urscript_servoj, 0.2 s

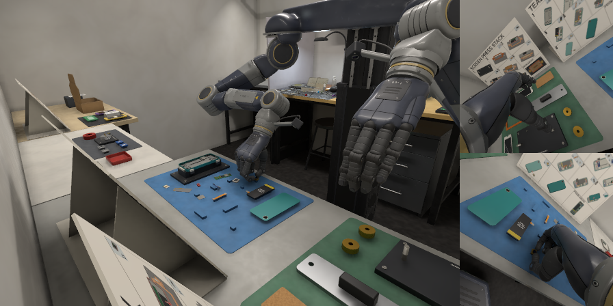R joints 44 56 -117 128 11 -90 87, 346 -80 6, 0 1 -100, 100 5 0, 1, tips 17 34 106, 19 57 107, 6 43 73, -10 40 65, -22 39 58. L joints 59 55 -48 123 48 -110 27, 430 268 192, 0 0 -100, -100 0 0, 96, tips 15 12 123, 21 -106 124, 4 -106 125, -13 -107 122, -28 -104 102. Torso joints 529. Base. Camera 836 436 386, -57 -73 -38, -77 63 -5
servoj([0.7739, 0.9848, -2.0413, 2.2260, 0.1914, -1.5756, 1.5243]) # right
rq_move(253) # right
set_thumb([0.017, 0.034, 0.106]) # right
set_index([0.019, 0.057, 0.107]) # right
set_middle([0.006, 0.043, 0.073]) # right
set_ring([-0.010, 0.040, 0.065]) # right
set_little([-0.022, 0.039, 0.058]) # right
servoj([1.0283, 0.9580, -0.8299, 2.1472, 0.8367, -1.9162, 0.4667]) # left
rq_move(0) # left
set_thumb([0.015, 0.012, 0.123]) # left
set_index([0.021, -0.106, 0.124]) # left
set_middle([0.004, -0.106, 0.125]) # left
set_ring([-0.013, -0.107, 0.122]) # left
set_little([-0.028, -0.104, 0.102]) # left
set_torso([0.529])
set_base([0.000, 0.000, 0.0000])

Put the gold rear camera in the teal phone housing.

servoj([0.7725, 0.9879, -2.0287, 2.2337, 0.2011, -1.5843, 1.5189]) # right
rq_move(254) # right
set_thumb([0.018, 0.036, 0.105]) # right
set_index([0.019, 0.054, 0.107]) # right
set_middle([0.006, 0.043, 0.070]) # right
set_ring([-0.010, 0.040, 0.062]) # right
set_little([-0.021, 0.040, 0.056]) # right
